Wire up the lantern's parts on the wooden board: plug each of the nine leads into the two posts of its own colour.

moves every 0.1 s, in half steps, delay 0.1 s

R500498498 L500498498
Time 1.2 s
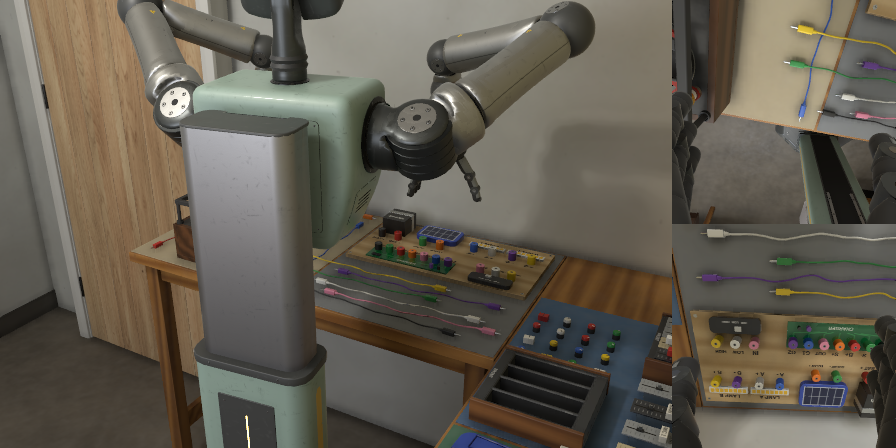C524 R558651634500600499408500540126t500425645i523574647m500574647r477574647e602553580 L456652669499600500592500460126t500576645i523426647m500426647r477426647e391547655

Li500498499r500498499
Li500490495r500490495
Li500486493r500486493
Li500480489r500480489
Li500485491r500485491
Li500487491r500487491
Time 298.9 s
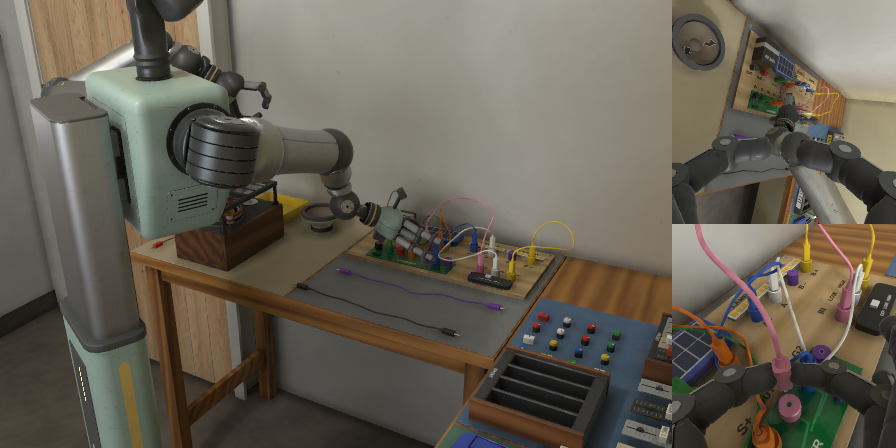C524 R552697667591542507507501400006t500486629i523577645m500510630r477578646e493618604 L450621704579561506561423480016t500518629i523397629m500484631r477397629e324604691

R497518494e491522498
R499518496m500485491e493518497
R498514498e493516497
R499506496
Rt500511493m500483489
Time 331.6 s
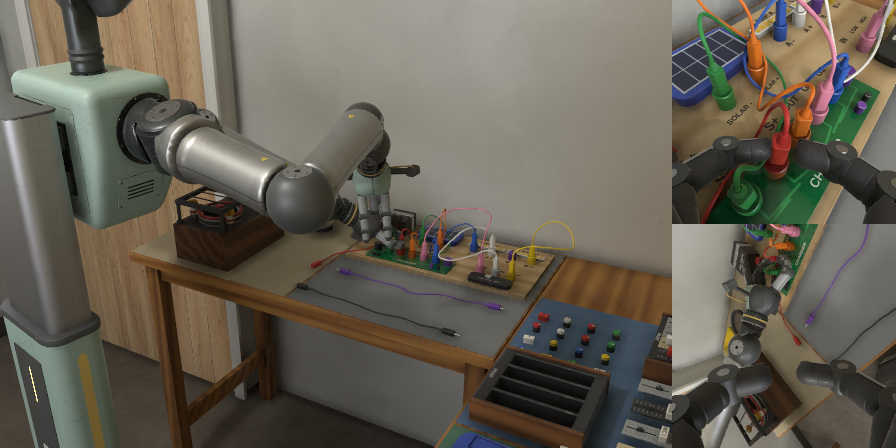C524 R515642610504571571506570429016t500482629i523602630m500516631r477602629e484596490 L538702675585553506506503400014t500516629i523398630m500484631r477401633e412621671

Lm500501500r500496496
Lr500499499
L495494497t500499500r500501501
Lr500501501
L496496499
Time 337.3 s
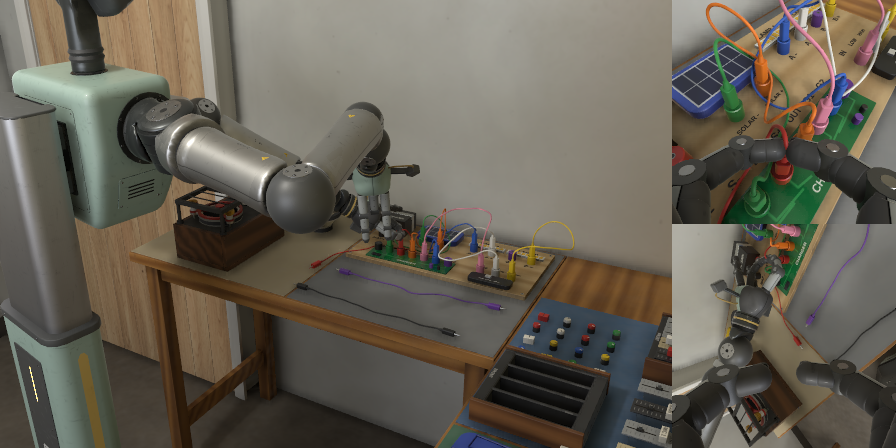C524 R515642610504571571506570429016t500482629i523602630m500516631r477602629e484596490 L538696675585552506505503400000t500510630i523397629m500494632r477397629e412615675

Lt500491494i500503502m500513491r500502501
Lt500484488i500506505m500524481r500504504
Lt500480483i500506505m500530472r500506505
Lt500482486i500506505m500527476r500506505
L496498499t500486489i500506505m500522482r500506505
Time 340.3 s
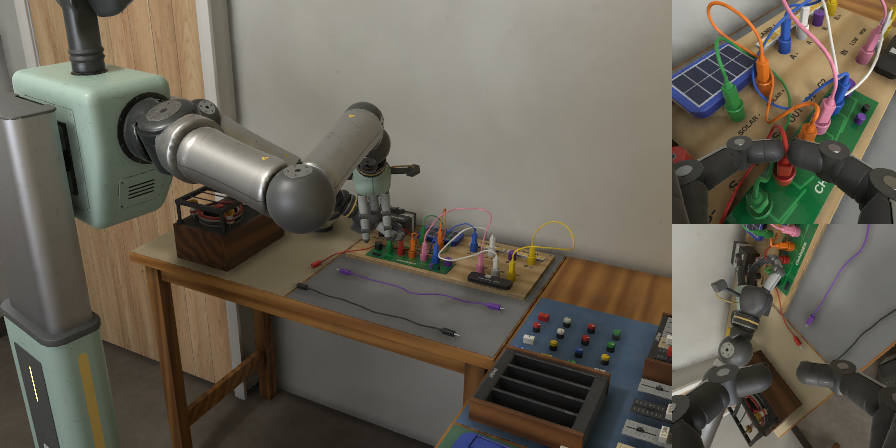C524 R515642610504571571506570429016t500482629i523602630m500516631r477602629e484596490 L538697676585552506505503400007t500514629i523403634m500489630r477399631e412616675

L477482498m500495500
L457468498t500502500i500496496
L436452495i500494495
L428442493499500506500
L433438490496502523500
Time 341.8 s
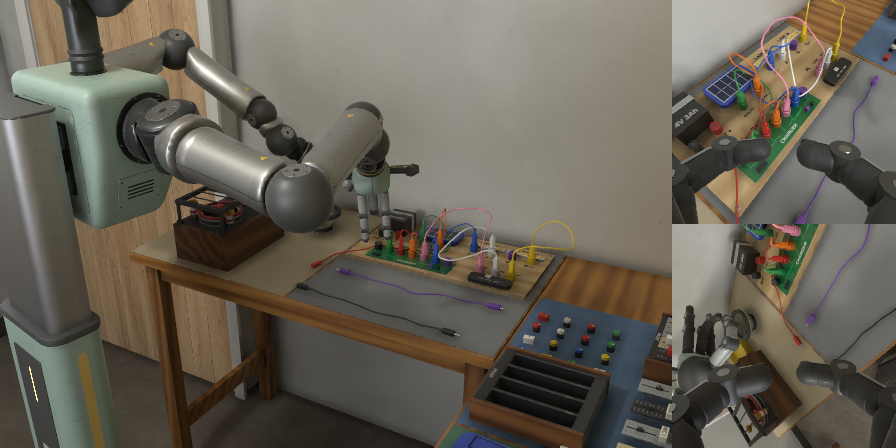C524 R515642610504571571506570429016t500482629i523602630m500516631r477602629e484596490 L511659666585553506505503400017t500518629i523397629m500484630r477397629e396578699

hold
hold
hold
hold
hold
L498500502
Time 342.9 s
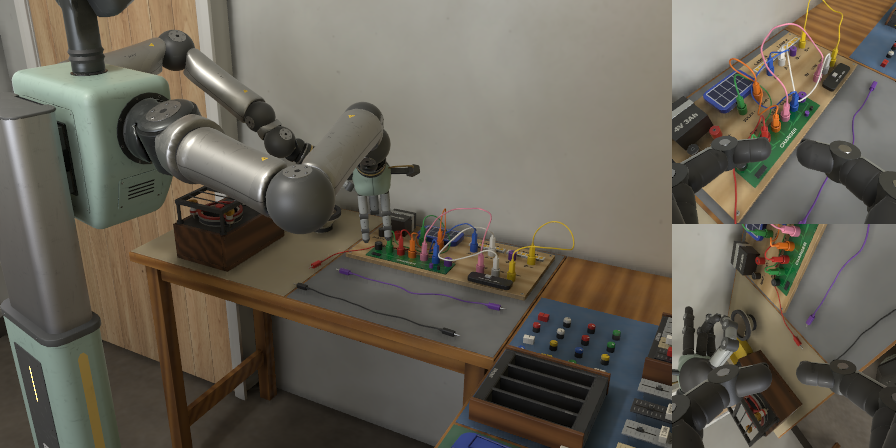C524 R515642610504571571506570429016t500482629i523602630m500516631r477602629e484596490 L512659667585552506505503400017t500518629i523397629m500484630r477397629e396579699

B505494494
B513483485
B523471474
B530462466
B534455460
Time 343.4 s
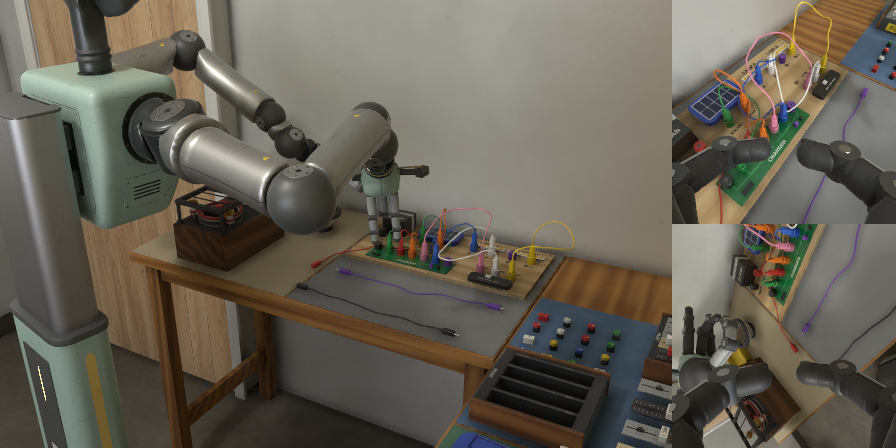C524 R526642602509571570503570429016t500482629i523602630m500516631r477602629e492596481 L526659658586552501500503400017t500518629i523397629m500484630r477397629e418579696

B535453458
B533457461
B528463466
B522471473
B513483484
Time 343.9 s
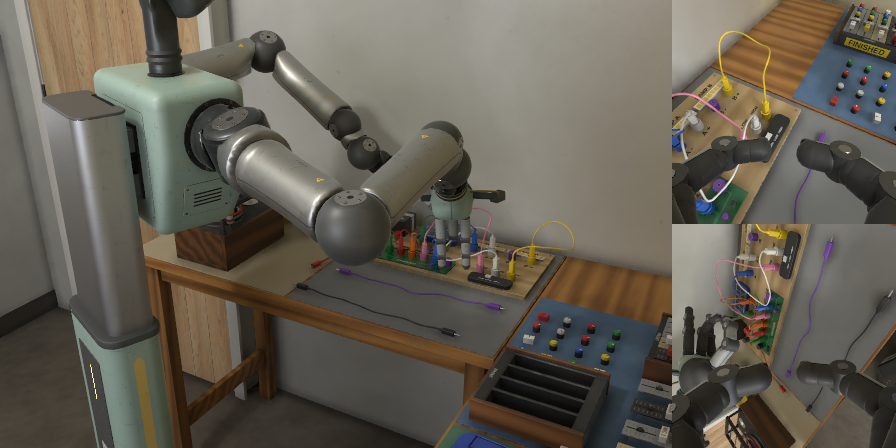C524 R559643574518570569492571430016t500482629i523602630m500516631r477602629e504596462 L566660630584552489485503401017t500518629i523397629m500484630r477397629e460578685

hold
hold
hold
hold
hold
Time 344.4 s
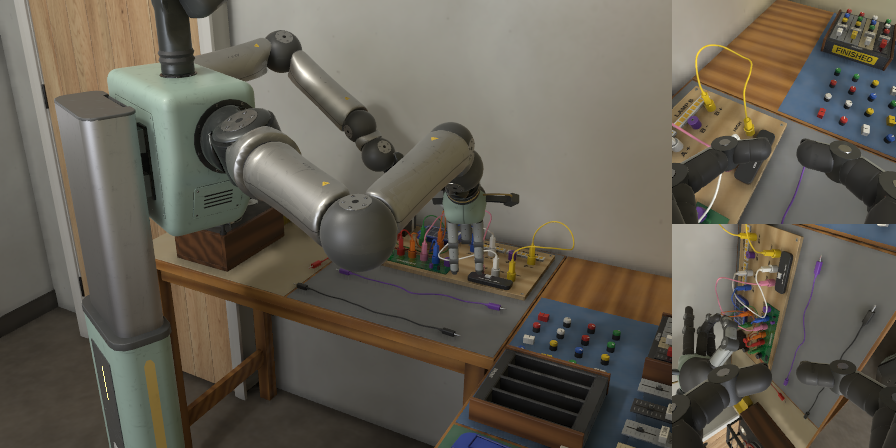C524 R560642572520571568491570429016t500482629i523602630m500516631r477602629e504596460 L568659628585552487484503401017t500518629i523397629m500484630r477397629e463578684

hold
L500500498
hold
hold
hold
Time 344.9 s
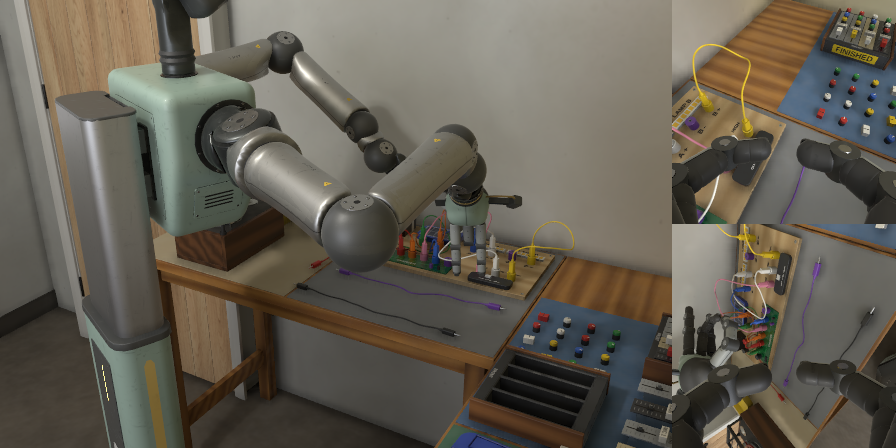C524 R561643571520571568491570430016t500482629i523602630m500516631r477602629e505596460 L570660627584552487483503401017t500518629i523397629m500484630r477397629e464579684

L485504505497500507500
L470510512495498517500
L449516523491494530500
L432524531489492543500
L423528536487490549500
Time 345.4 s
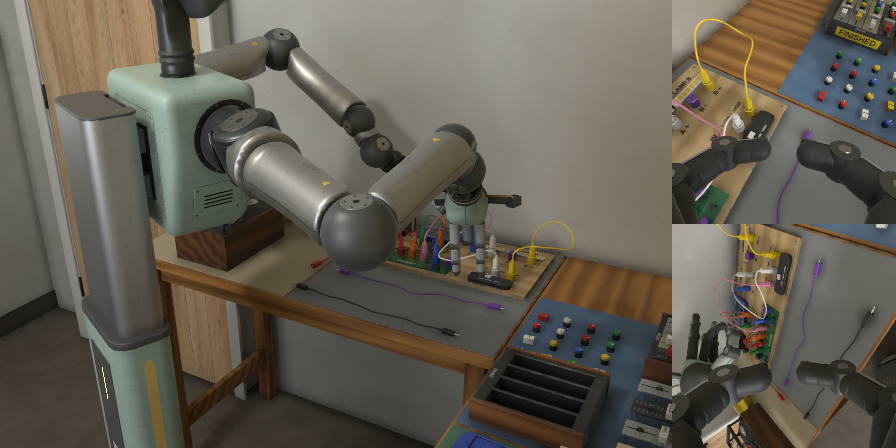C524 R561643571520571568491570430016t500482629i523602630m500516631r477602629e505596460 L561663630575565487487495401017t500518629i523397629m500484630r477397629e460575688

L421530535485488552500
L419532537485484552500
L421530537487480549500
L419532537488478547500
L415534538488476545500
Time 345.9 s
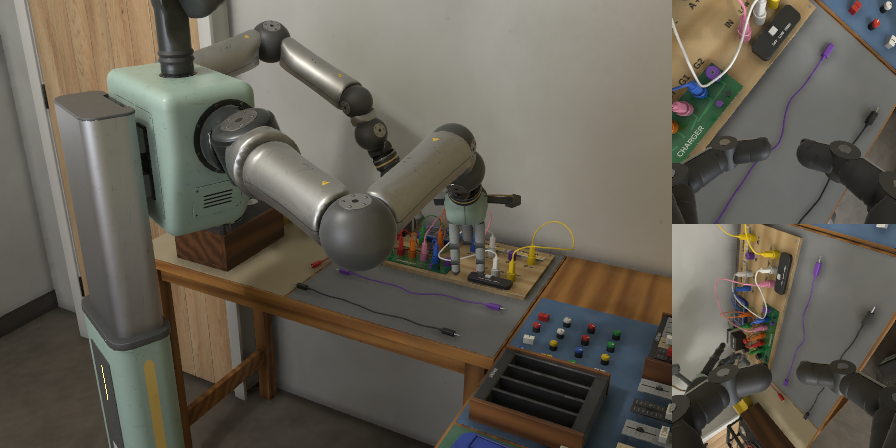C524 R561642571520571568491570430016t500482629i523602630m500516631r477602629e505596460 L540672640541590485507481402017t500518629i523397629m500484630r477397629e455573692

L416536540489474541500
L416536540489474539500
L414536540489474539500e485512517
L414538540491472538500
L416538540490472536500
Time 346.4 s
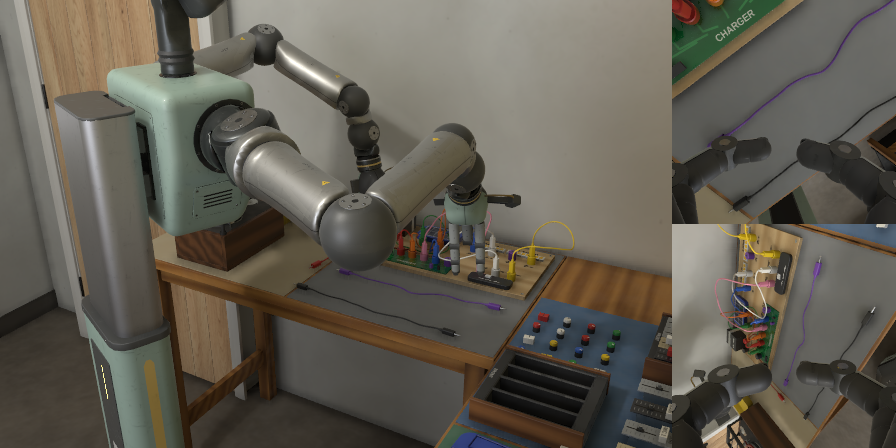C524 R561642571520571568491570430016t500482629i523602630m500516631r477602629e505596460 L516682651510598482539479410017t500518629i523397629m500484630r477397629e450577698

L415538538491474538500
L416536540491478540500
L416538540491478542500
L418542539492480544500
L421546537494484544500
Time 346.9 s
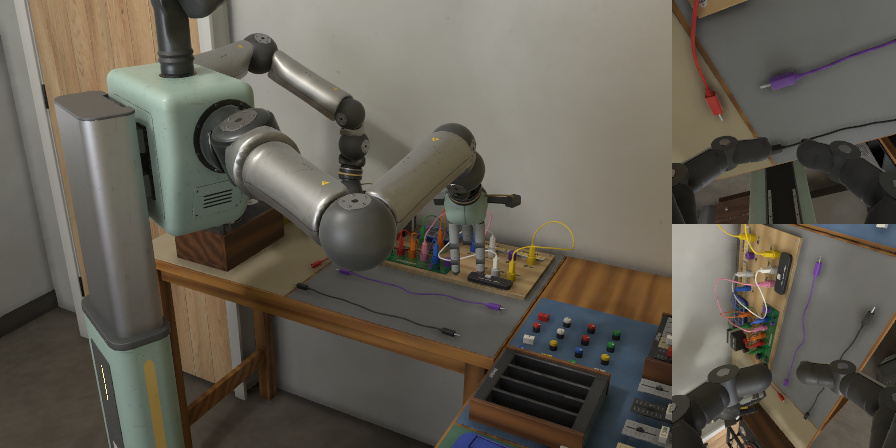C524 R561642571520571568491570430016t500482629i523602630m500516631r477602629e505596460 L493693662479594472565492424017t500518629i523397629m500484630r477397629e448585701

L438556530495488538500
L455562522496490531500
L475552511497496517500
L491536504
L496518501
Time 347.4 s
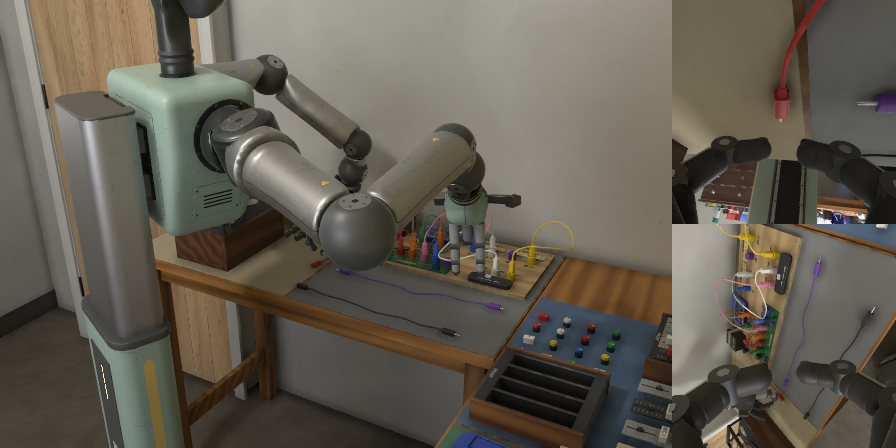C524 R561643571520571568491570430016t500482629i523602630m500516631r477602629e504596460 L481707667457584466571508430017t500518629i523397629m500484630r477397629e454597696

L496504501502500500500
L498498500
L498498500500500500500
hold
hold
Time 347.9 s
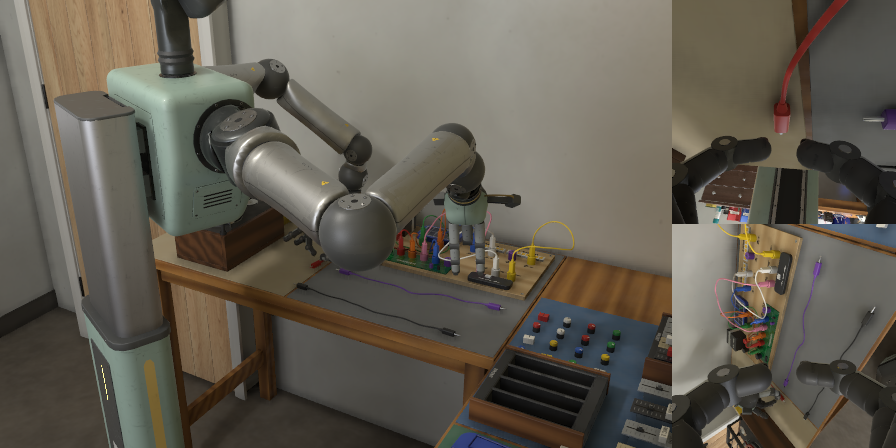C524 R561642571520571568491570430016t500482629i523602630m500516631r477602629e504596460 L481708668457584466571508430017t500518629i523397629m500484630r477397629e454597696

L496504501500498500500
L494508503500496500500
L493508505500494500500
L493508505500494500500
L494510503
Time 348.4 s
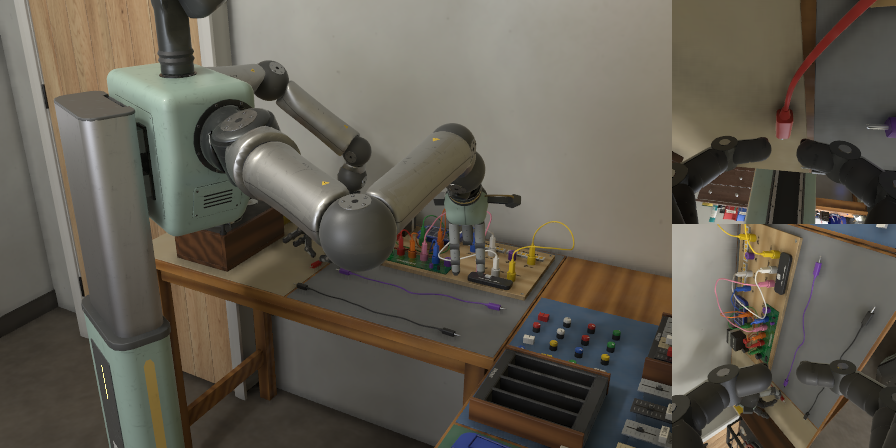C524 R561642571520571568491570430016t500482629i523602630m500516631r477602629e505596460 L480710668458584465573509433017t500518629i523397629m500484630r477397629e453599697

L496510501e498518498
L498510500500500498500
L496510501
L496510501
L496510501
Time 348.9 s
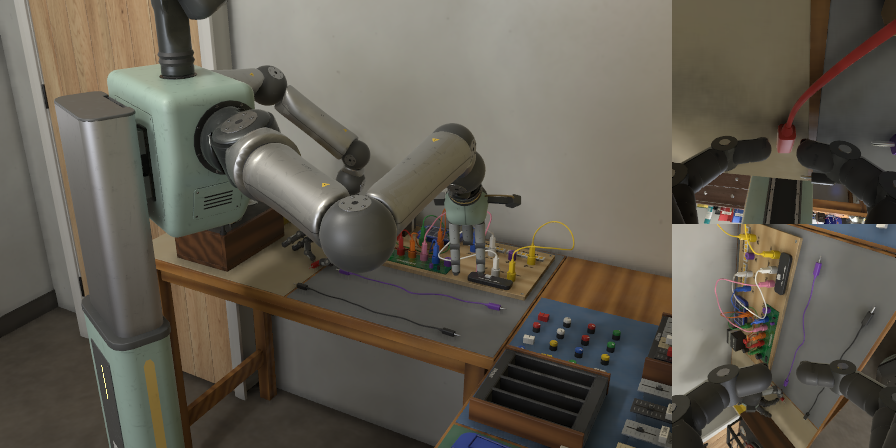C524 R561642571520571568491570430016t500482629i523602630m500516631r477602629e505597460 L480713668459584464574508433017t500518629i523397629m500484630r477397629e452602697

L498510500
L498510500i500499499
L498498500i500499499
Li500499499
Li500501501
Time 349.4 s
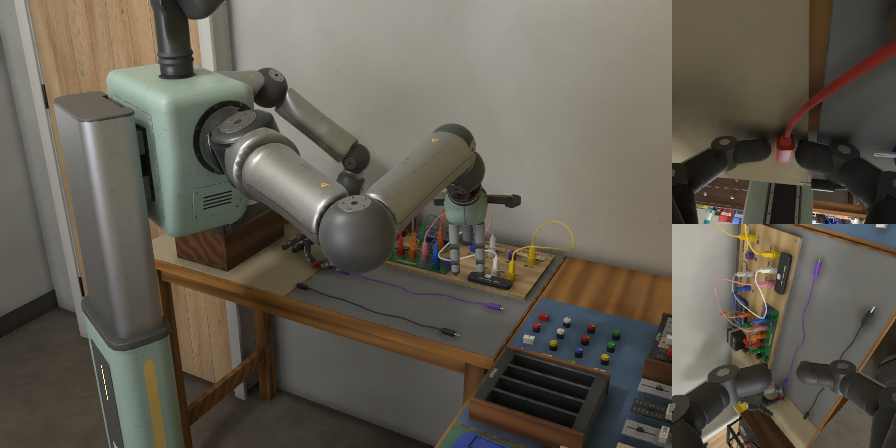C524 R561643571520571568491570430016t500482629i523602630m500516631r477602629e505597460 L480714668459584465574508433016t500517628i523396628m500484630r477397629e453602696

hold
hold
Li500501501
Lt500497500m500503500
L498500500t500495500m500505500
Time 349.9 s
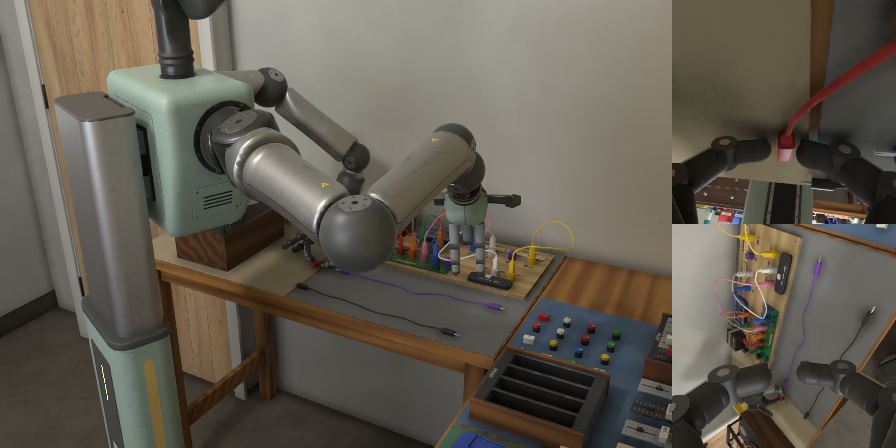C524 R561642571520571568491570430016t500482629i523602630m500516631r477602629e505597460 L480714668459584464574508433016t500517629i523396628m500484630r477397629e453602697

L498502500
Lt500496500m500505500
Lt500500499m500503499
Lt500494496i500503503m500512493r500504504
Lt500489492i500506506m500519486r500506505
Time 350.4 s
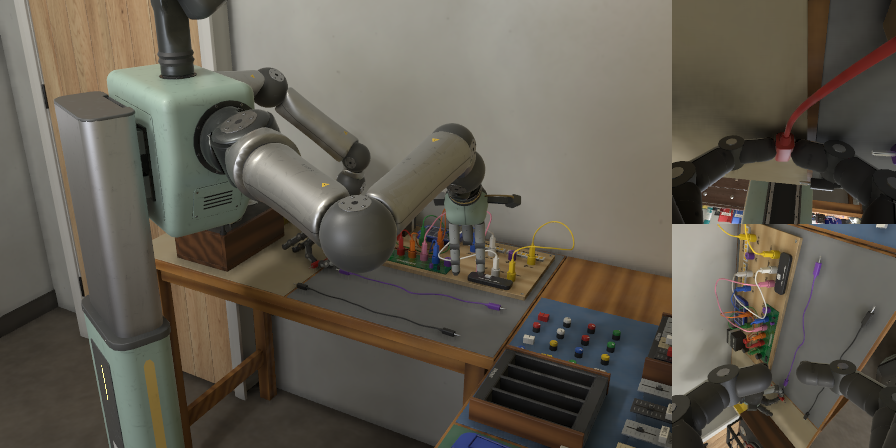C524 R561642571520571568491570430016t500482629i523602630m500516631r477602629e505597460 L480714668459584464574508433008t500514628i523397628m500489630r477398629e453603696

Lt500487491i500508507m500521484r500506505
Lt500487492m500521485r500506505
Lt500486492m500522485r500506505
Li500508507r500507505
Li500509507r500506504
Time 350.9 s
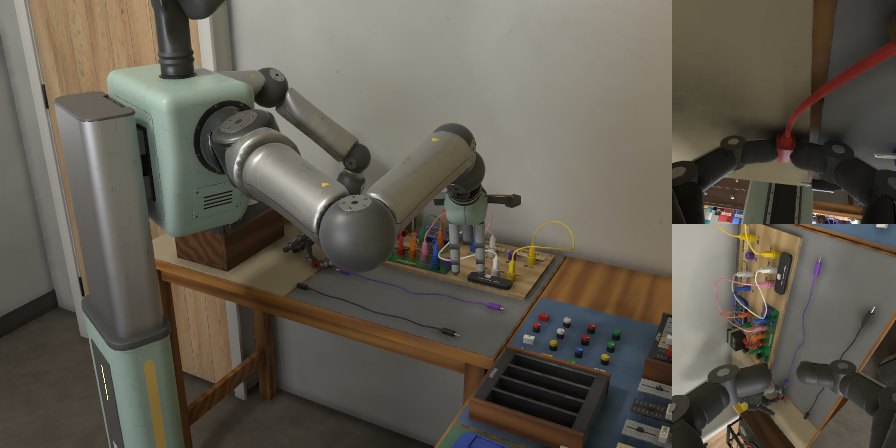C524 R561642571520571568491570430016t500482629i523602630m500516631r477602629e505597460 L480714669458584465574509433006t500513628i523399630m500489630r477407638e453602696

L498492498
L497474496i500508506m500523484r500505503
L498446498
L496414501t500489494i500507504m500519488r500505503
L496392501507500493500t500493496i500507504m500514492r500505503
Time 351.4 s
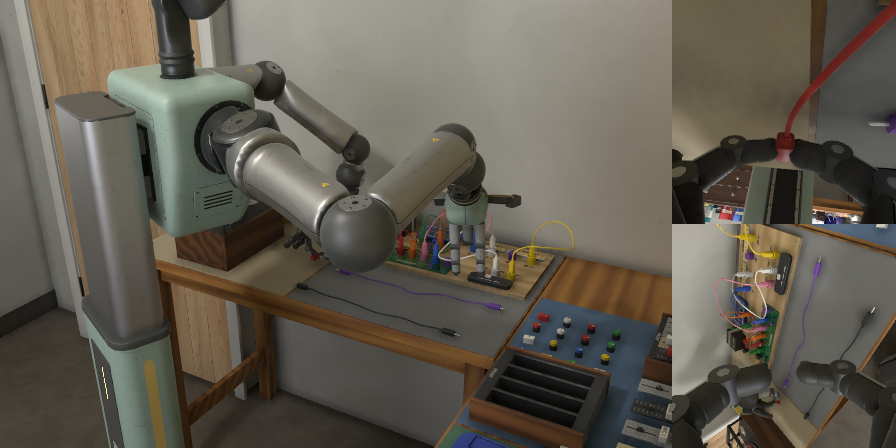C524 R561643571520571568491570430016t500482629i523602630m500516631r477602629e505597460 L480703669459584465574508433006t500513628i523408637m500489630r477414642e450595700

L496388499520500478500i500507504m500513492
L503396504531500468500t500491495i500507504m500516490r500502501
L521408513534502465500t500490494i500507504m500518488
L545426524534502465500t500488493i500506503m500520486
L570450538533502468500t500487492i500506503m500522484
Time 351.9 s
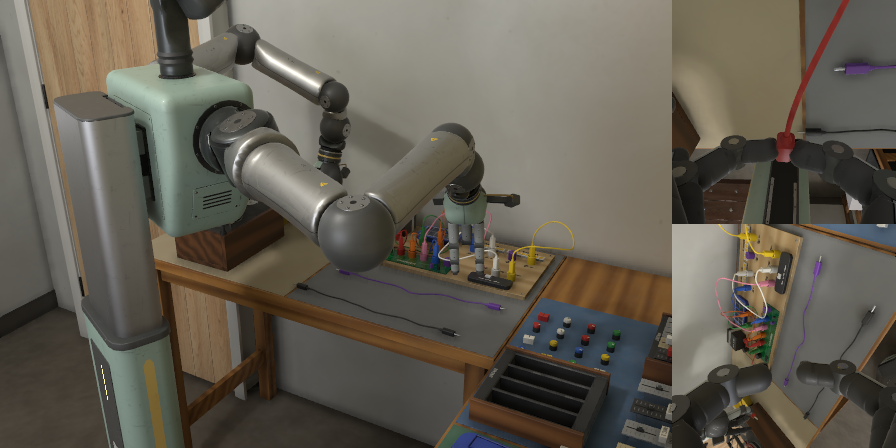C524 R561642571520571568491570430016t500482629i523602630m500516631r477602629e505597460 L486677672485598490575505434006t500513628i523418643m500489630r477418644e436574707

L582472546529502470500r500501500
L584480550529502470500t500490494i500504502m500518488e523478480
L584484550531500470500t500489493i500502501m500520486r500501500e525480479
L585484552533500468500t500487492m500522484r500502501
L582486550535502467500m500523483r500503501
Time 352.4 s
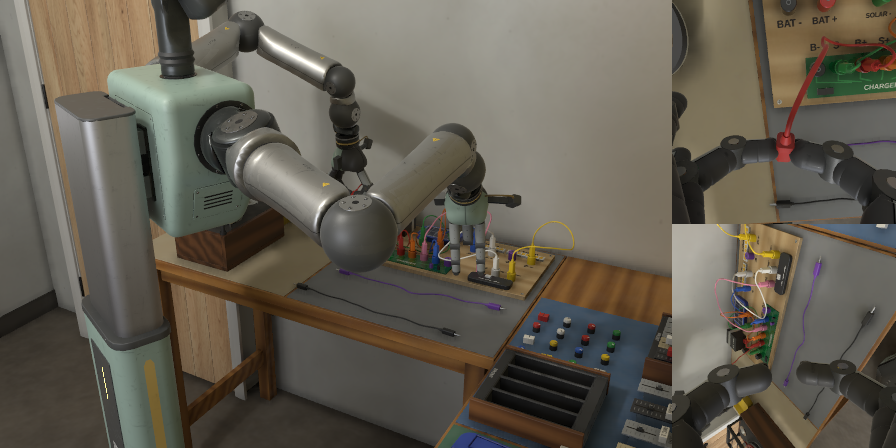C524 R561642571520571568491570430016t500482629i523602630m500516631r477602629e505597460 L510672686513597519575502434006t500513628i523423645m500489630r477420644e441568702

L582486548537502467500
L580492546540500464500
L575504545542500462500
L564528541544500462500
L547558534543500460500e541582482
